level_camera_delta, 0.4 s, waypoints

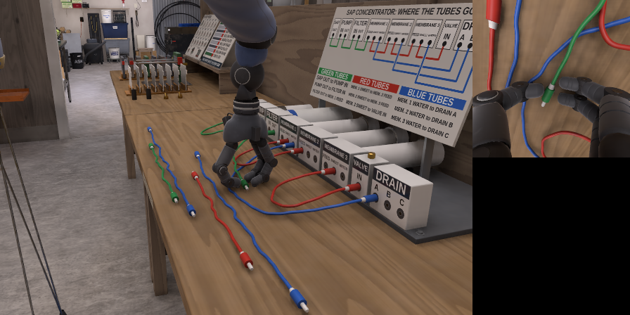R 18 388 935, -2 100 -1, 84 3 54, 22, tips 0 -23 158, 15 22 160, -15 22 160. Base. Camera 391, 0 32 95, 100 0 0

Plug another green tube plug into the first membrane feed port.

R500500500501501499491t500505500i500495500m500495500 B500500500
